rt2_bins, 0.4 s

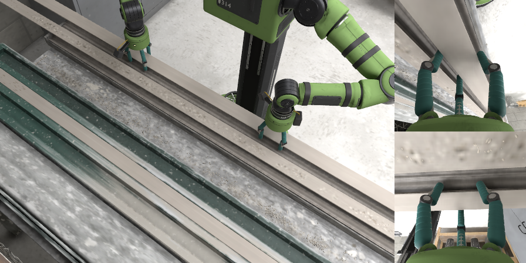R 303 -285 53, 0 0 -100, 50 -87 0, 71. L 304 281 53, 0 1 -100, -100 0 0, 71. Camera 964 476 1123, -42 -32 -85, -60 80 -1

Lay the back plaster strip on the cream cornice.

0 128 128 127 128 128 128 92 128 128 127 128 128 128 97
